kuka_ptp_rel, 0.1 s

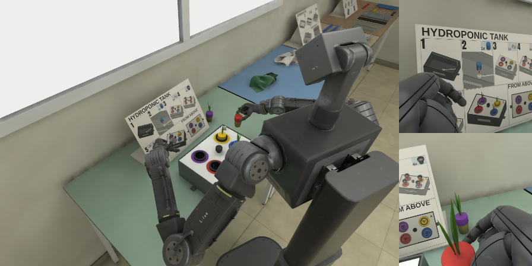R joints 41 52 -63 107 40 -28 85, 538 -100 145, 8 76 -65, 99 -10 0, 23, tips 13 14 105, 12 61 105, 5 38 53, -8 35 47, -18 35 43. L joints -21 43 23 126 64 -52 47, 442 302 201, 29 -71 -64, -93 -37 0, 41, tips 13 -2 105, 12 -76 106, 5 -36 62, -8 -34 55, -18 -33 50. Torso joints 829. Base. Camera -264 518 947, 66 -32 -68, -44 -90 0

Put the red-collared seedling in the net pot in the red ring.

R: PTP_REL {A1 2.73, A2 0.38, A3 0.08, A4 2.61, A5 2.78, A6 -2.60, A7 -0.41}
R: GRIP(7.4)
L: PTP_REL {A1 0.02, A2 0.04, A3 0.04, A4 0.05, A5 0.01, A6 -0.06, A7 0.08}
L: GRIP(41.3)
